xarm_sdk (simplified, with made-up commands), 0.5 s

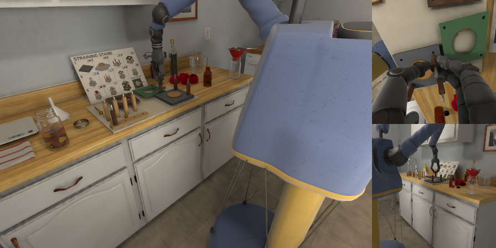R 740 -109 1048, 4 -2 -100, 85 -52 4, 12, tips 0 -18 175, 15 16 177, -15 16 177. Base. Camera -37 776 1426, 48 -71 -52, -84 -54 -2
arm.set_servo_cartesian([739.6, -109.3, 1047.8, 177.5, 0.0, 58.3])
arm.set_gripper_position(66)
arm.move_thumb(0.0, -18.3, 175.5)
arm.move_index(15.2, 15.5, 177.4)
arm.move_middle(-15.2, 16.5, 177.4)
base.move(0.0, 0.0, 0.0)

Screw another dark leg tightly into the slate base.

arm.set_servo_cartesian([742.7, -104.3, 1036.1, 177.5, 0.0, 58.3])
arm.set_gripper_position(3)
arm.move_thumb(0.0, -1.7, 168.6)
arm.move_index(15.2, 2.8, 172.4)
arm.move_middle(-15.2, 3.4, 172.3)
